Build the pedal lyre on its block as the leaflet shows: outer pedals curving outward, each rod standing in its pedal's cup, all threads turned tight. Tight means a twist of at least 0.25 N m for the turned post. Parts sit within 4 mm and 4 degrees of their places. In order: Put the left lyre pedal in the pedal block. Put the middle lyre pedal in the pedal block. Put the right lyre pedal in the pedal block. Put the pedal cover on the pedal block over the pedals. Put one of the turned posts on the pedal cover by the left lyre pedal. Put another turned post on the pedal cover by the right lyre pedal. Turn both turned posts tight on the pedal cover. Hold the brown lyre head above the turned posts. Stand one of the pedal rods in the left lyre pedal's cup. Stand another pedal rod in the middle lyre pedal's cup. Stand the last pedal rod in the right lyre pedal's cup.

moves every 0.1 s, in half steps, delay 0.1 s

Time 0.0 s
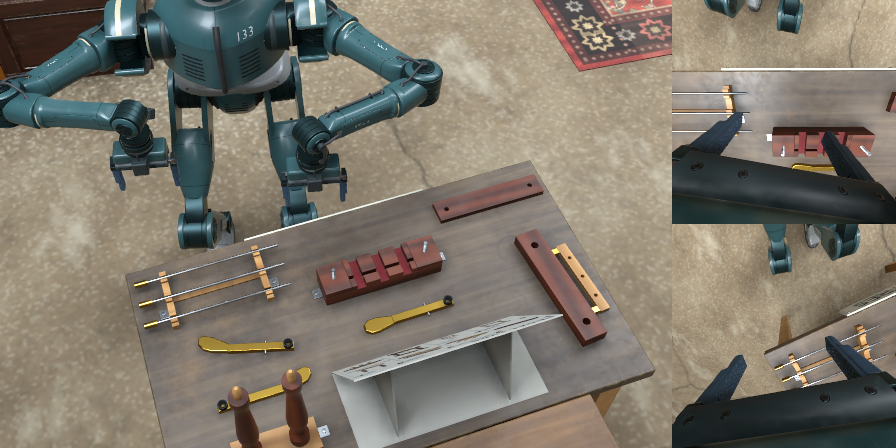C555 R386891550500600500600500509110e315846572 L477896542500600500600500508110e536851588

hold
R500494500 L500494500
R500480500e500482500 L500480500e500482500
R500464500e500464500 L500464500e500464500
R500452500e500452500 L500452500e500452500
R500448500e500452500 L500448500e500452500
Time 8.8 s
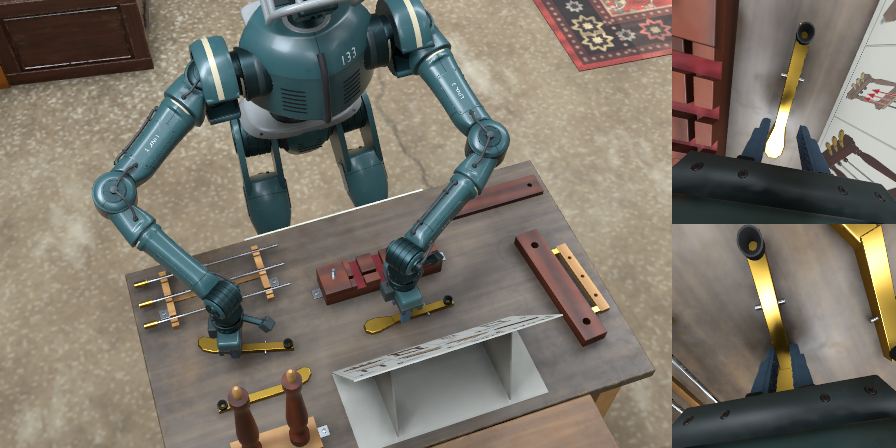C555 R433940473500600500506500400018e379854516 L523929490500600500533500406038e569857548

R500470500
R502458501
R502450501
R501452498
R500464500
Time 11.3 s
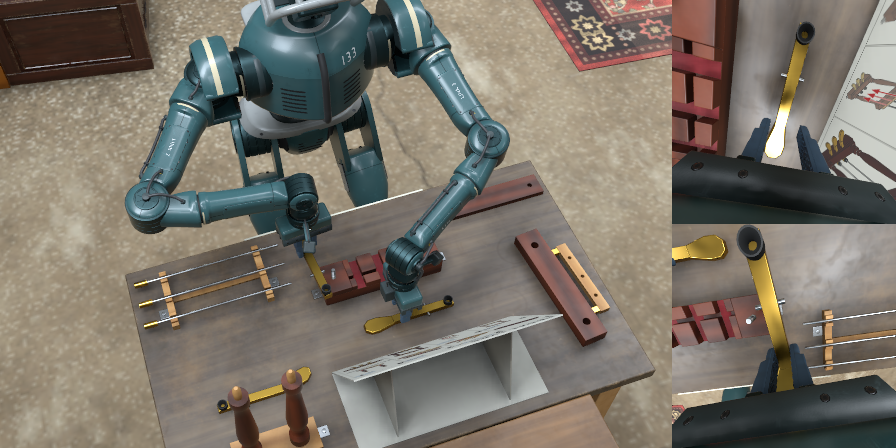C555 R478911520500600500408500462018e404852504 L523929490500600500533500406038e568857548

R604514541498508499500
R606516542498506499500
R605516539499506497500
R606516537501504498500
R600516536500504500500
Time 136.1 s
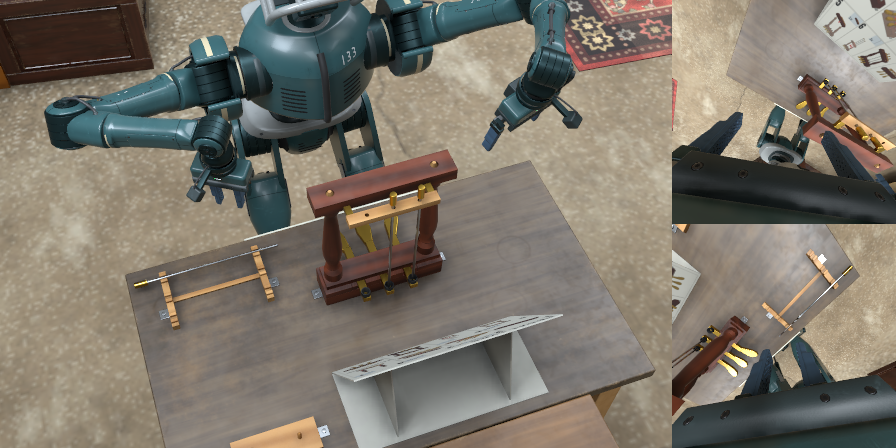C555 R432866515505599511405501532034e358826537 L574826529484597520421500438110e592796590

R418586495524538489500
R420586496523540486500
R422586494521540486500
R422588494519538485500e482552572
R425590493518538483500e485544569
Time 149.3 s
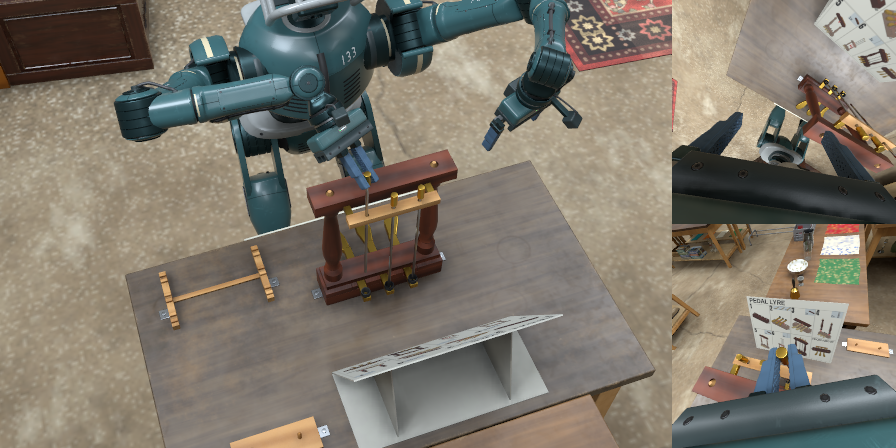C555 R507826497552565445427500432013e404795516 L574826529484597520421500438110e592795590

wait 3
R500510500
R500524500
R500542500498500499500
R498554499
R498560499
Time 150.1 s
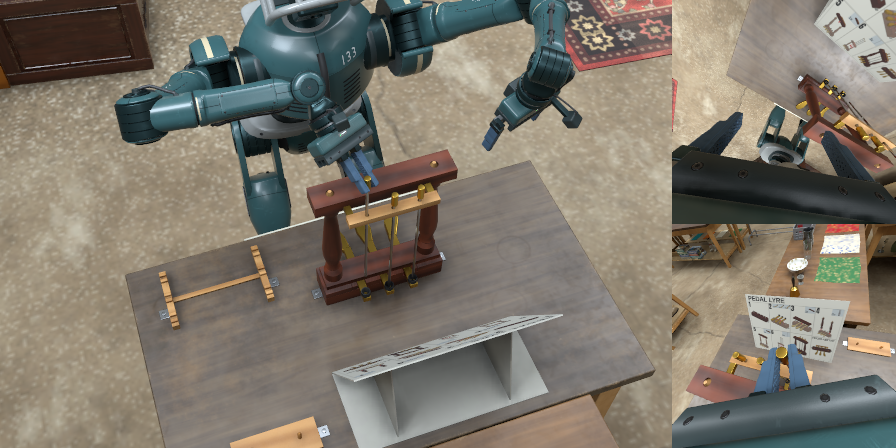C555 R507832498552565444427500432013e404798514 L574826529484597520421500438110e592795590

R498558499
R497550501e503514490
R498540499e504508495
R498530499
R498524499500500500500
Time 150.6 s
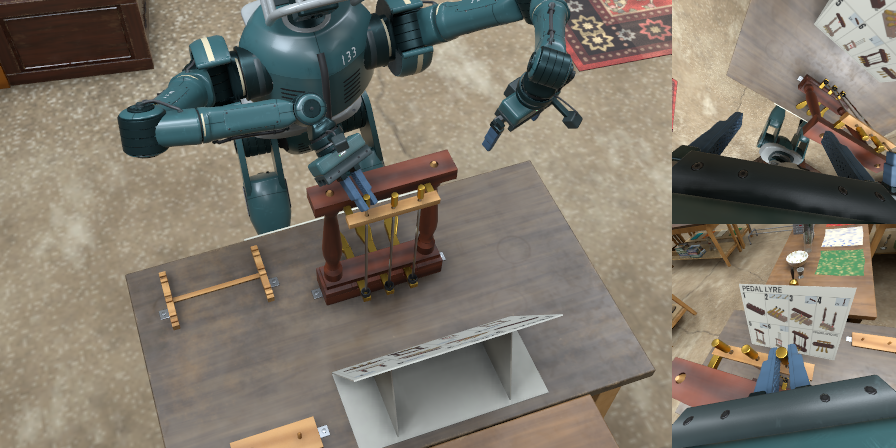C555 R507845498552564444427500432013e405802512 L574826529484597520421500438110e592796590

R500518500
R500512500
hold
hold
R498502499500500500515
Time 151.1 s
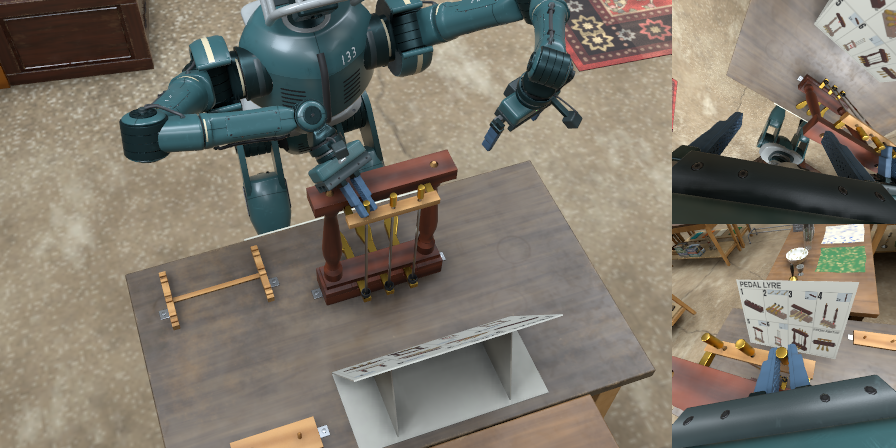C555 R507848498552564444427500432013e405803511 L574826529484597520421500438110e592796590

hold
hold
hold
hold
R496494507
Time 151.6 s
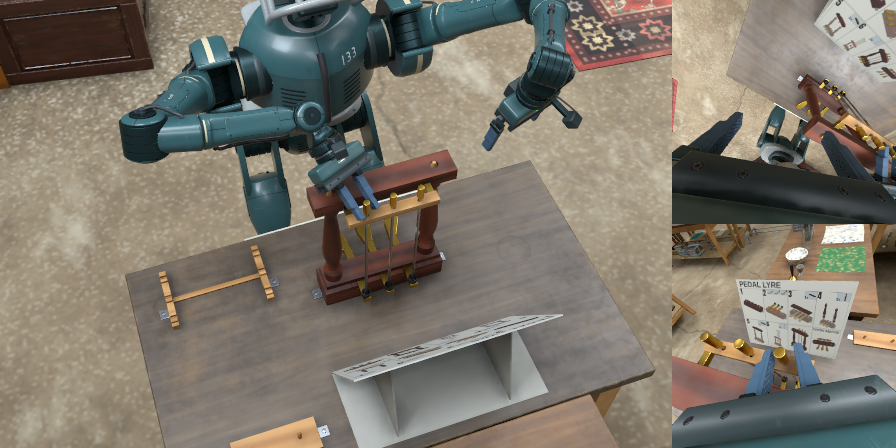C555 R507848498552564444427500432028e405803511 L574826529484597520421500438110e592796590

R489486513
R480472523
R471460533500500500540
R464448541499500502540
R461440544500500500539e464468535
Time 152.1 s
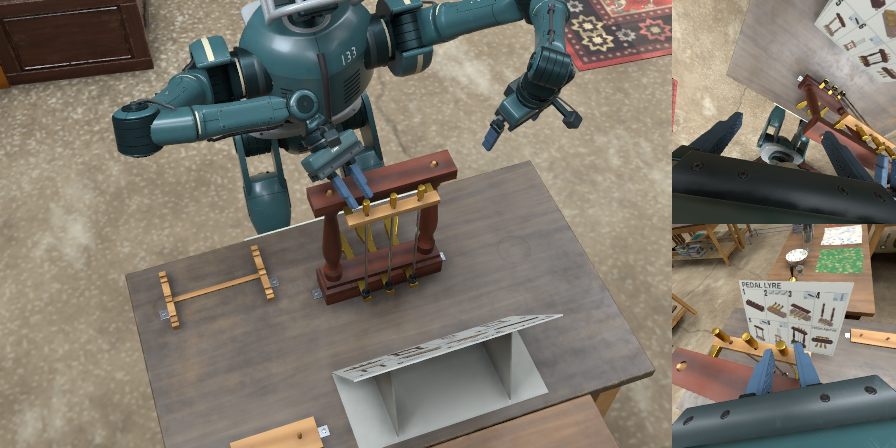C555 R502842504553564444427500432036e399800515 L574826529484597520421500438110e592796590

R461434544500500500500
R461434542
R471448533
R481466521
R491484510
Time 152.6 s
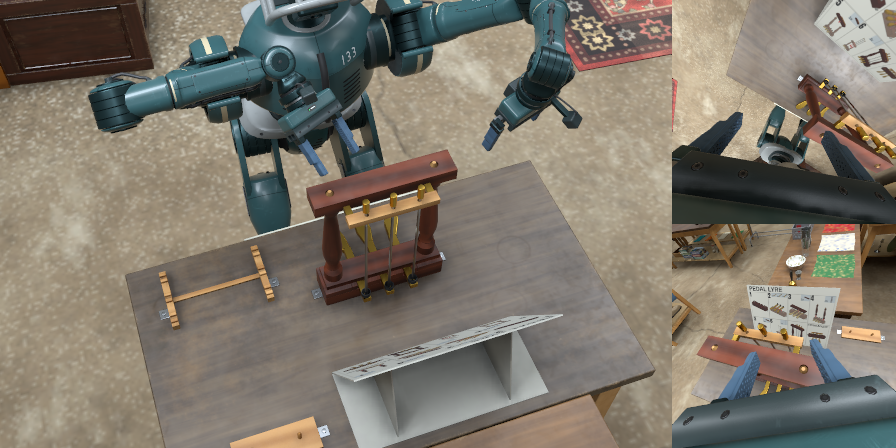C555 R492826514552564444427500432070e391794522 L574826529484597520421500438110e592795590

R497494503
hold
hold
hold
hold
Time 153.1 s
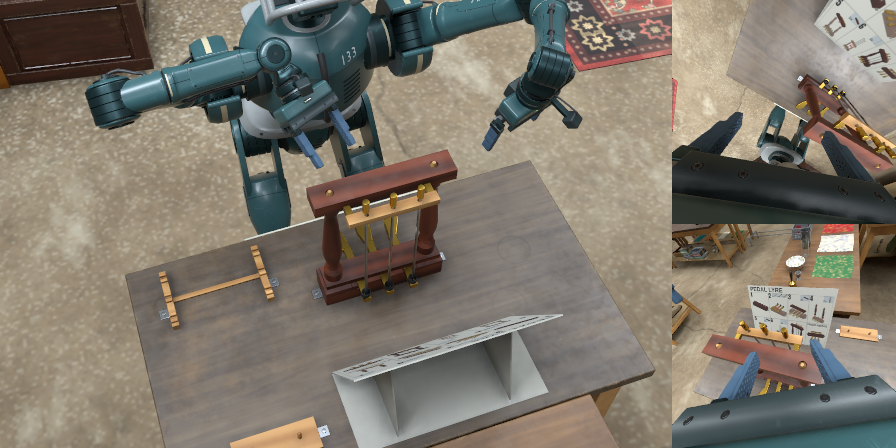C555 R492824514552564444427500432070e391794523 L574826529484597520421500438110e592795590

hold
hold
hold
hold
hold
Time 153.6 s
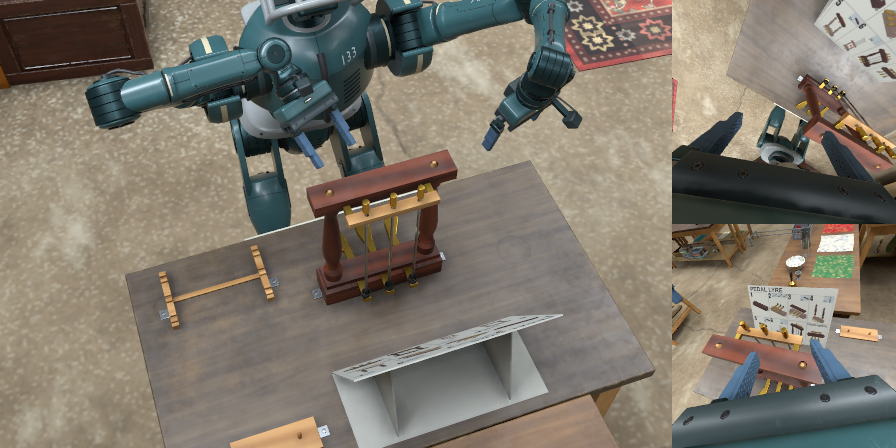C555 R492825514552564444427500432070e391794523 L574826529484597520421500438110e592795590

done
